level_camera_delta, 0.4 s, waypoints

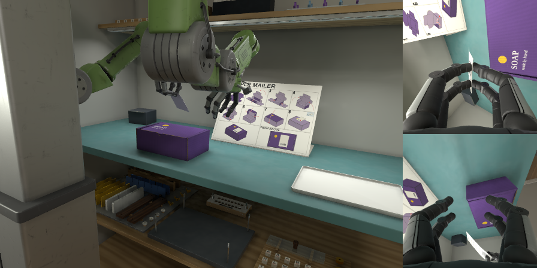R 70 157 942, -29 94 20, -67 -5 -74, 60, tips 18 -38 147, 18 38 147, -18 38 146, -18 -38 147. L -109 97 1035, 29 77 56, -58 61 -54, 0, tips 19 8 143, 18 -3 140, -18 -3 140, -18 9 142. Base. Camera 320, 1 25 97, 100 -3 0

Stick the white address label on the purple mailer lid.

R488505537504481497501t500500500i500500500m500500500r500500500 L525512429518493486500t500499500i500500501m500499502r500500501 B500500500
